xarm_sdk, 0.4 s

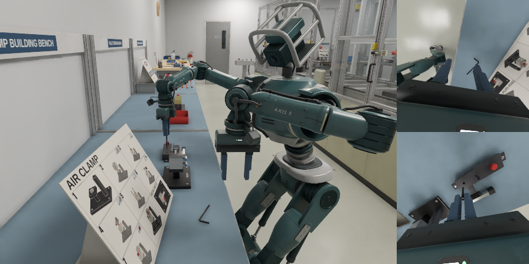R 478 -222 129, 0 0 -100, -51 -86 0, 9. L 383 358 180, 1 0 -100, 98 -21 1, 50. Base. Camera 661 1001 517, -25 -92 -30, -97 26 0
right.set_servo_cartesian([477.6, -222.2, 128.6, -179.8, 0.2, -30.9])
right.set_gripper_position(67)
left.set_servo_cartesian([382.6, 358.0, 180.3, 179.5, -0.3, 77.6])
left.set_gripper_position(386)
base.move(0.0, 0.0, 0.0)

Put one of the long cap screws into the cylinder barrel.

right.set_servo_cartesian([451.9, -142.1, 183.0, -180.1, -0.3, -23.9])
right.set_gripper_position(0)
left.set_servo_cartesian([382.3, 358.1, 180.5, 179.5, -0.3, 77.6])
